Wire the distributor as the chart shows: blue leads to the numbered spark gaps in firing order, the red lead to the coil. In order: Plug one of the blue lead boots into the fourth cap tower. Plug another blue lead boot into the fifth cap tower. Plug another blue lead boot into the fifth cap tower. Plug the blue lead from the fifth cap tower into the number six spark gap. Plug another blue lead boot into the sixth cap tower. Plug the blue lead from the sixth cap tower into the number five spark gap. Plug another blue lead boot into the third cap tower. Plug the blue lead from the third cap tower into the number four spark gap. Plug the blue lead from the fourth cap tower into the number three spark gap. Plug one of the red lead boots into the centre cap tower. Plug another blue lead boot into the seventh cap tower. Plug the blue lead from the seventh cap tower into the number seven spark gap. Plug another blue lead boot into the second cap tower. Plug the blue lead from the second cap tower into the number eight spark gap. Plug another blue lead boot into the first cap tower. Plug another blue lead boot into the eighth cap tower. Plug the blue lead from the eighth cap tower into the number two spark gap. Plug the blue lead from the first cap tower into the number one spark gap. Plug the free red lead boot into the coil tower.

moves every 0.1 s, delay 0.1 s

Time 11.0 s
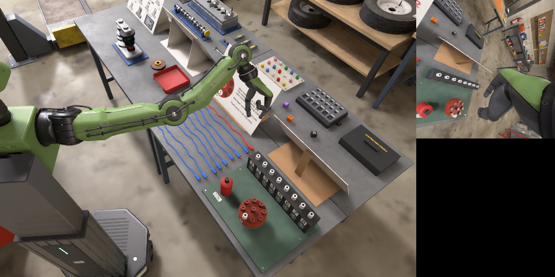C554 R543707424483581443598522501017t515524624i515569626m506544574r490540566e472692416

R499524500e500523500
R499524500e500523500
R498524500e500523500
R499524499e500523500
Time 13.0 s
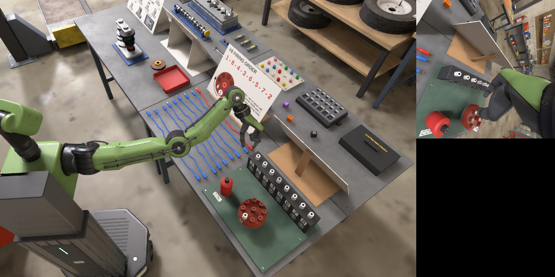C554 R543753424484581443598521502017t515524624i515569626m506544574r490540566e472739416

hold
hold
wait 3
R500496512500496496500
R500491525499492492500
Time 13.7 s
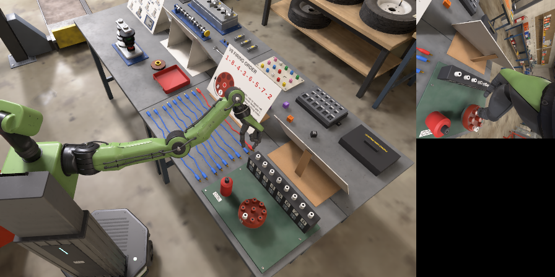C554 R543753424484581443598521502017t515524624i515569626m506544574r490540566e472739416

R500488536498489489500
R500487538498489488500
R502488530497490488500
R503490518496493490500
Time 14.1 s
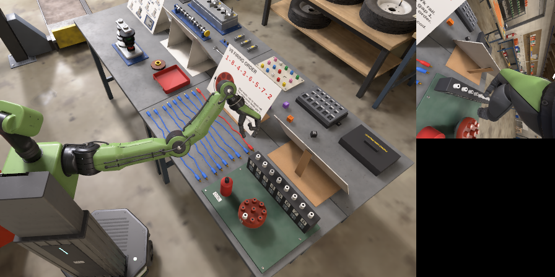C554 R544748438506580441598505517017t515524624i515569626m506544574r490540566e471743419

R502495507497496494500
R501498502
hold
hold
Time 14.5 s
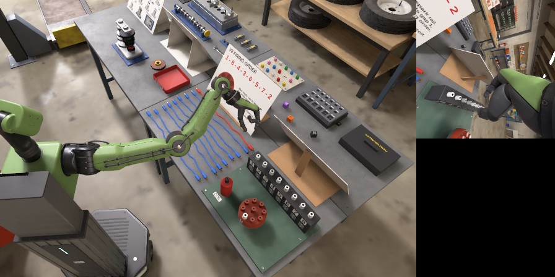C554 R545746441515577438598499522017t515524624i515569626m506544574r490540566e471743419

B500500499
B500500489
B500500473
R500499498 B500500462
R501499496 B500500464
